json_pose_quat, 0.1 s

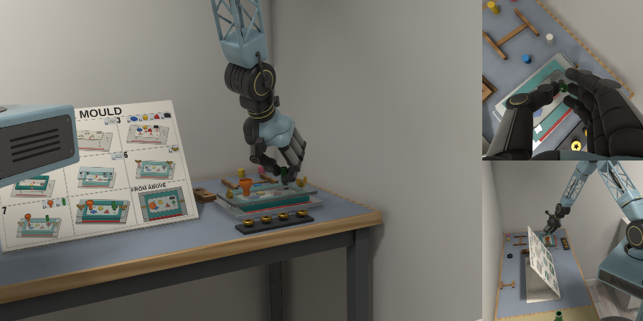R 821 -186 892, 56 -4 -83, 0 -100 5, 11, tips 0 -17 175, 30 13 177, 0 18 178, -30 13 177. Camera -428 -617 1198, 90 39 -21, 39 -92 -5
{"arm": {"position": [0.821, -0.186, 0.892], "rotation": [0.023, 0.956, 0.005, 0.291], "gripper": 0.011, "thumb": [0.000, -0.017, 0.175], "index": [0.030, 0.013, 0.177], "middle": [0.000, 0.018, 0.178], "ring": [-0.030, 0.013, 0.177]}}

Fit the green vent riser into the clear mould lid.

{"arm": {"position": [0.834, -0.185, 0.889], "gripper": 0.000, "thumb": [0.000, -0.012, 0.173], "middle": [0.000, 0.010, 0.175]}}
